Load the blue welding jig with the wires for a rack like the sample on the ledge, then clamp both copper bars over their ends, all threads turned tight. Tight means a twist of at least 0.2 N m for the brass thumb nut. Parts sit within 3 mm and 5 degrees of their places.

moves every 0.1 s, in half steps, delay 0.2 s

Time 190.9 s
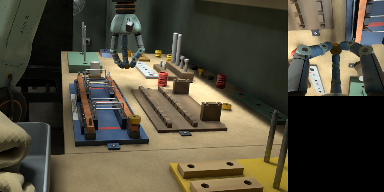C518 R484558509506600497403506524019t500483646i515508646m484509646e446478434

R473508498504490509500
hold
R498502500500500502500
R500500500500500502500
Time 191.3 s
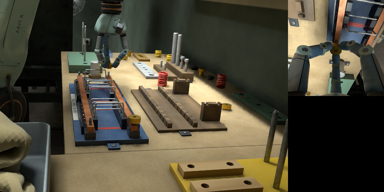C518 R476559509500600500401500514019t500483646i515509646m484509646e444477430

hold
hold
R500508500
R500516498
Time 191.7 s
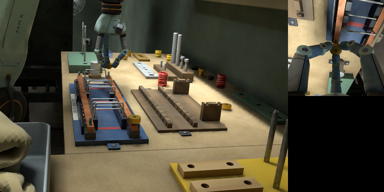C518 R476559509499600500401499514019t500483646i515509646m484509646e444477430

R500516498
R502512500
R502514500
R500516500
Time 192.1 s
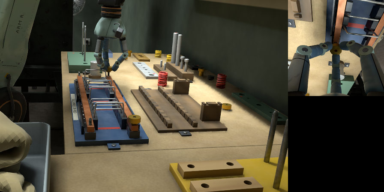C518 R476562508499600500401499514019t500483646i515509646m484509646e444477431

R500510500
hold
R500500500
hold
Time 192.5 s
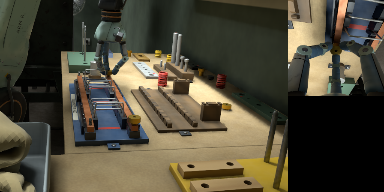C518 R476564508499600500401499514019t500483646i515509646m484510646e445478431

R500500500500506500500t500511495i485492492m516491491
R500500500500542500500t500514493i481490489m520489488
R500500502500582500500i480490488m521488487
R500500502498600500500
R500500502500602500500t500514493
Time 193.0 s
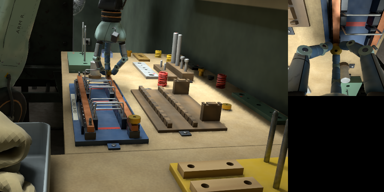C518 R476564508499600500410499544018t500484645i515508646m484510646e445478431

R500500502500602500500i479491488
R500500502500602500500m519487488
R500500502500604500500
R502500502500602500500
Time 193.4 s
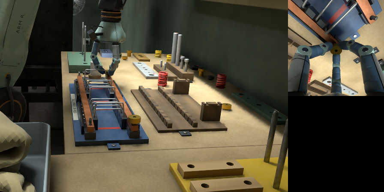C518 R476564509499600500467500594018t500484646i516507646m485510645e445478431

R502500502500602500500
R502500502500602500500
R502500502500602500500
R502500502500602500500
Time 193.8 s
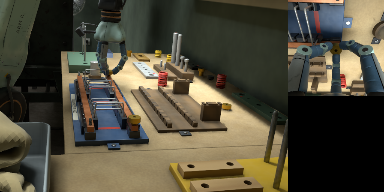C518 R476564509499600500543500590018t500483646i515507646m485509645e445478431

R502500500500602500500t500515492i478492488
R502500500500602500500
R502500500500602500500
R502500500500602500500
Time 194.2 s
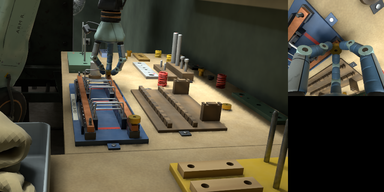C518 R476564509499600501594501535018t500483646i515508646m484509645e445478431

R502500500498604500500
R502500498498604500500
R502500498500600498500
R500500498500600498500
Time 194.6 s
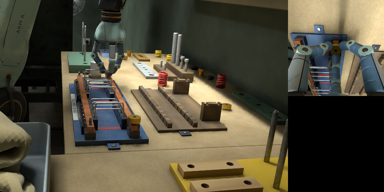C518 R476564509499600500591501458018t500483646i515508646m484509646e445478432

R500500498500602500500
R500500498500602500500
R500500498500602500500
R500500498500596500500
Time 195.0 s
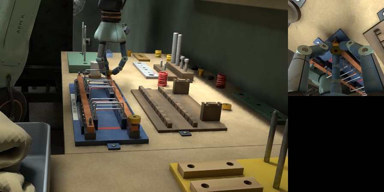C518 R476564509500600500537500407018t500483646i515508646m484509646e445478431

R500500500500560500500
R498500500
hold
R498500500500500500500
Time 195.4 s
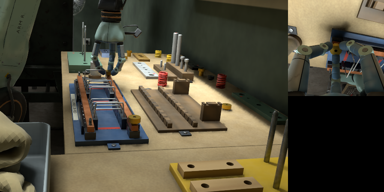C518 R476564509500600500491500400018t500484645i515508646m484509646e445478431

hold
Rt500511495i484494492m515491492
Rt500504499i494498498m505497498
Rt500499500i501500500m499500500
Rt500497500i502501500m498501500
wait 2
R500500500500492500500
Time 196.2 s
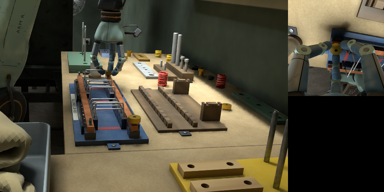C518 R476564509500600500491500400024t500481646i518509646m482510646e445478431

R500494500500452500500
R500488500500408500500
R500486500500386500500
R500486500500384500500i501501500
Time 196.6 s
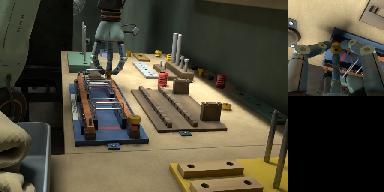C518 R476563509500600500527500404024t500480646i518509646m482510646e444477431

R500492500500384500500t500499500
R500498500500382500500t500498500i502502500m499501500
R502500500500382500500
R502500500500384500500
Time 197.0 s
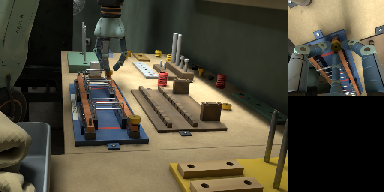C518 R476561509500600501591500459026t500479646i518510646m482511646e444477430

R500500500500386500500
R500500500500382500500
R500500500500384500500
R500500500500384500500
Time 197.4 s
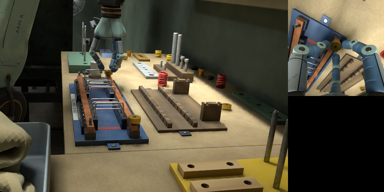C518 R476561509500600501589500545028t500478646i519511646m481511646e444477430

R500500500500386500500
R500500500500384500500
R500500500500382500500
R500500500500384498500
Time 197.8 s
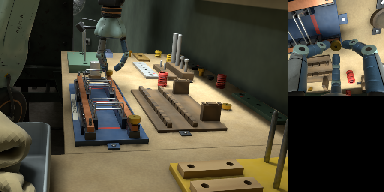C518 R476561509499600501522500597028t500478646i520511646m481511646e444477431

R500500500500386498500
R500500500498384500500
R500502500498386500500
R500502500500384500500
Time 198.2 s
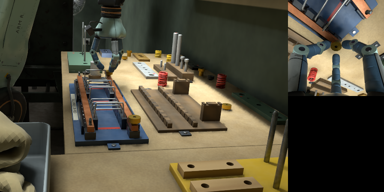C518 R476561509500600500439500579028t500478646i520511646m481511646e444477431

R500500500500384500500
R500500500500384500500
R500506500500384500500
R500510500500386500500
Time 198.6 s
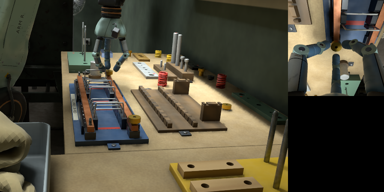C518 R476561509500600499400500503028t500478646i520511646m481511646e445477431

R500514500500382500500
R500514500500392500500
R500510500500434500500
R500504500500478500500
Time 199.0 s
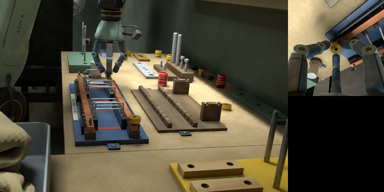C518 R476564509500600499433500426028t500478646i519511646m481511646e445478432

hold
hold
Rt500503500i496498500m503498500
hold
Rt500503500i496498500
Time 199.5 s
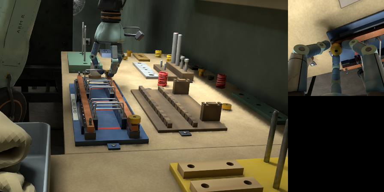C518 R476565509500600499440500420028t500478646i519511646m481511646e445478432

Rt500504500i496498500m503498500
Rt500502500i497498499m503498499
Rt500508496i489493493m511493494
Rt500514493i481489488m519489489
Rt500515492i480488487m520488488
R500498500500508500500m520489488
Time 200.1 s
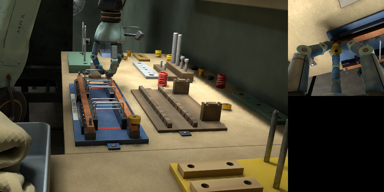C518 R476565509500600499440500420020t500482646i515509646m484509646e445478432

R500498500500546500500
R500498500500586500500i480490488
R498498500500604500500
R498498500500608500500
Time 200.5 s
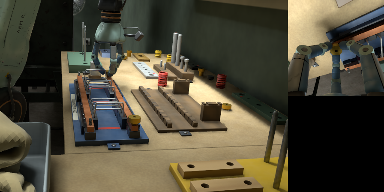C518 R476565509500600499423500436019t500483645i516507646m485510646e445478432

R498498500500608500500i478493488m517487489
R500498500500608500500
R500498500500606500500
R498498500500606500500
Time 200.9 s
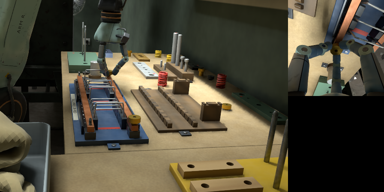C518 R476565509500600499401500512018t500483645i516507646m486510645e445478432

R498498500500608500500
R500498502500608500500
R500498502500608500500
R500498502500606500500i478494488m517487488
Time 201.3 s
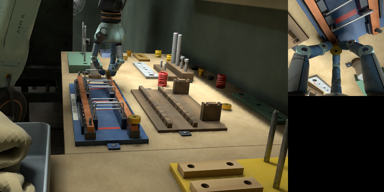C518 R476565509499600500441500581018t500483645i515507646m485509646e445478432

R500498502500608500500
R500498500500608500500
R500498500500608500500
R500498502500608500500
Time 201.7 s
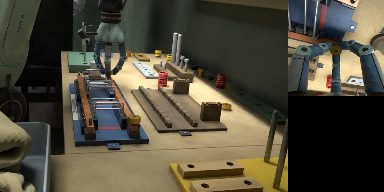C518 R476565509499600500518500598018t500483645i515507646m485509646e445478432

R502498500500608498500
R502498500500608498500
R502498500502608500500
R502498500502608500500
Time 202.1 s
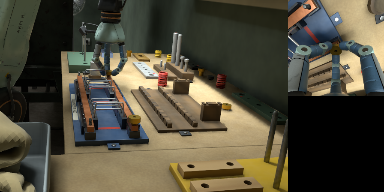C518 R476565509500600500584500554018t500483645i515508646m484509646e445478432

R500498500500608500500
R500500498500608500500
R500500498500608500500
R500498498500606500500
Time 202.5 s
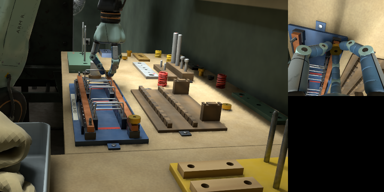C518 R476565509500600500597500475019t500483645i514508646m484509646e445478431

R500498498500606500500
R500498498500608500500i479494489
R500500498500608500500
R498500498500600500500
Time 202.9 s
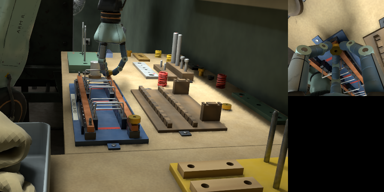C518 R476565509500600500548500412019t500483645i514508646m484509645e445478431

R498498498500562500500
R498498500500522500500
hold
hold
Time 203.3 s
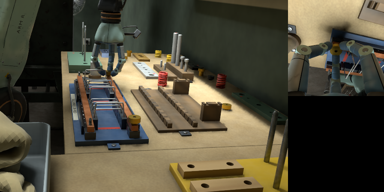C518 R476565509500600500492500400019t500483645i514508646m484509645e445478431

Rt500511495i484494492m514490492
Rt500504499i494498498m505497498
Rt500499500i501500500m499501500
Rt500498500i502501500m498501500
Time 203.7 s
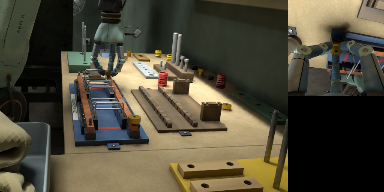C518 R476565509500600500492500400020t500482646i515509646m483509646e445478432

hold
hold
R500500498500492500500m501500500
R500494498500452500500i499500499m501500500
R500488500500408500500
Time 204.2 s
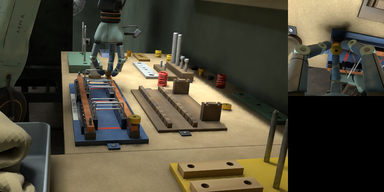C518 R476565509500600500493500400024t500480646i517510646m482510646e445478431

R500484500500386500500
R500486500500382500500
R500492500500384500500i501501500m499500500
R500498500500386500500t500499500i502501500m499501500
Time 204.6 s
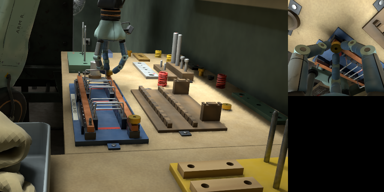C518 R476562509500600500558500418024t500480646i517510646m482510646e444477430

R500500500500384500500t500498501i502501501
R500500500500384500500m499501501
R500500500500384500500i501500501
R500500500500384500500t500499500
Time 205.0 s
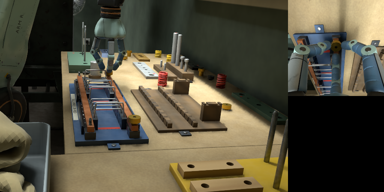C518 R476561509500600501600500492026t500479646i518511646m482511646e444477430

R500500500500382500500
R500500500500384500500
R500500500500384500500
R500500500500386498500
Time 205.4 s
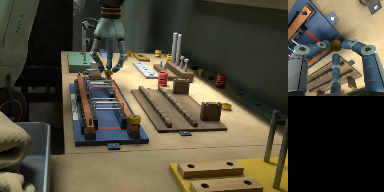C518 R476561509499600501569500572028t500478647i519511647m481511647e444477430

R500500500500384498500
R500500500498384500500
R500500500498384500500
R500500502500386500500
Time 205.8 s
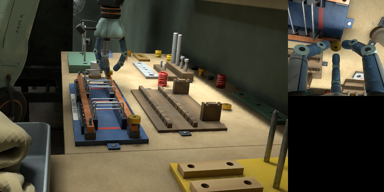C518 R476561509500600500488500599028t500477647i519511647m481511647e444477431

R500500500500384500500
R500500500500384500500
R500500500500386500500
R500500500500384500500
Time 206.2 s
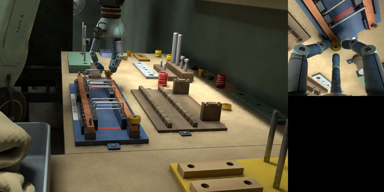C518 R476562509500600500416500555028t500477647i519511647m481511647e444477431

R500506500500384500500
R500512500500384500500
R500514500500386500500
R500514500500392500500
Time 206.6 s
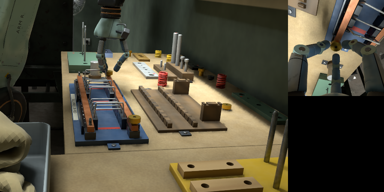C518 R476562509500600500405500470028t500477647i519511647m481511647e445478431

R500510500500434500500
R500504500500476500500
hold
hold
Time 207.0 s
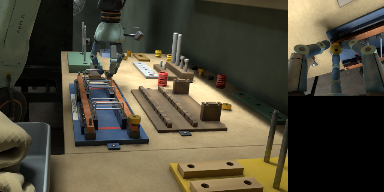C518 R476565509500600499440500420028t500477647i519511647m481511647e445478432

Rt500505500i495497500m505497500
hold
Rt500505500i495497500m505497500
Rt500501500i498499499m502499499
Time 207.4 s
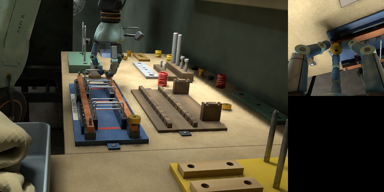C518 R476565509500600500441500420022t500481647i517510647m483510647e445478432

Rt500507497i490494495m510494495
Rt500513493i482490489m518490489
R500500500500506500500t500517491i477487486m523487486
R500498500500544500500m522488486
R502498498500586500500
R502498498500604500500m521489487
